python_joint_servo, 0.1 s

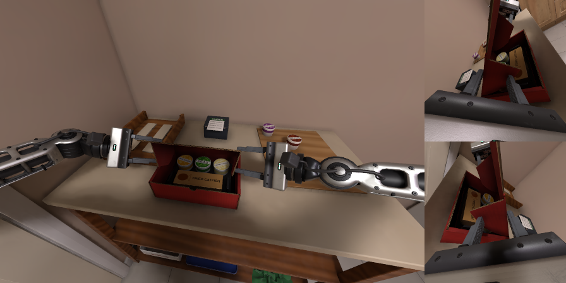R joints 93 53 -114 122 -51 -2 78, 425 -17 149, 34 89 -31, 65 1 76, 51. L joints 2 79 -13 110 -33 46 46, 421 242 148, 37 -88 -31, -65 -1 -76, 52. Torso joints 416. Base. Head 10 38. Camera 125 15 442, 78 14 -61, 17 -98 0
right.servo_j([1.621, 0.928, -1.988, 2.131, -0.887, -0.032, 1.363])
right.gripper.move(0.051)
left.servo_j([0.042, 1.375, -0.227, 1.914, -0.583, 0.801, 0.810])
left.gripper.move(0.052)
torso.move(0.416)
base.move(0.000, 0.000, 0.000)
head.move(0.174, 0.662)

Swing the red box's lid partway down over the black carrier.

right.servo_j([1.622, 0.925, -1.989, 2.128, -0.884, -0.032, 1.365])
left.servo_j([0.029, 1.381, -0.217, 1.911, -0.573, 0.804, 0.800])
left.gripper.move(0.049)
